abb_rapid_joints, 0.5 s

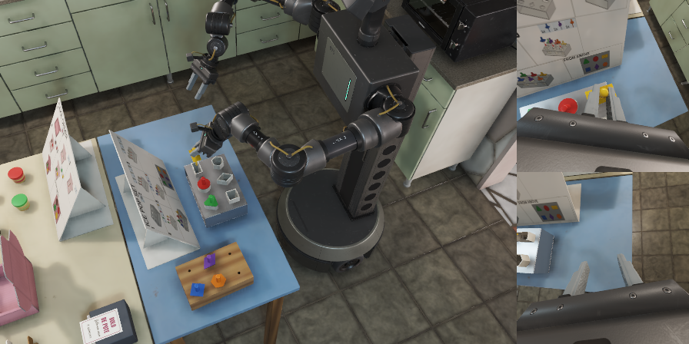R joints 95 54 -100 118 -57 -25 -49, 580 -292 185, 56 17 -81, 28 -96 0, 52. L joints 86 12 -85 86 -66 -30 -51, 659 -1 194, 55 -28 -79, -45 -89 0, 13. Torso joints 747. Camera 819 1013 1501, -21 -53 -82, -94 35 2
T_ROB_R: MoveAbsJ [95.4,54.2,-100.0,117.8,-57.4,-25.1,-48.7], vmax, fine, tool0;
T_ROB_R: g_MoveTo 51.7;
T_ROB_L: MoveAbsJ [86.4,11.9,-84.7,86.5,-65.6,-30.2,-51.3], vmax, fine, tool0;
T_ROB_L: g_MoveTo 13.4;
Set_torso [747.0];

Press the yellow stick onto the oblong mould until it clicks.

T_ROB_L: MoveAbsJ [84.1,12.4,-86.0,86.1,-62.5,-31.4,-53.9], vmax, fine, tool0;
T_ROB_L: g_MoveTo 6.4;
